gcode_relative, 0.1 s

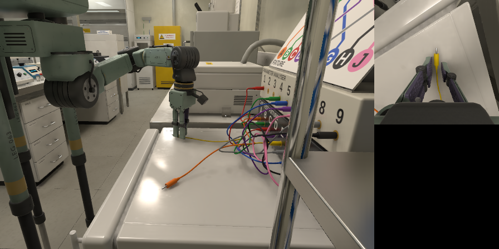R 529 111 26, -5 2 -100, 40 92 0, 21. Base. Camera 638 -609 309, -12 94 -33, 99 13 0

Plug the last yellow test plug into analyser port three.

G91 G1 X0.2 Y0.4 Z-1.8
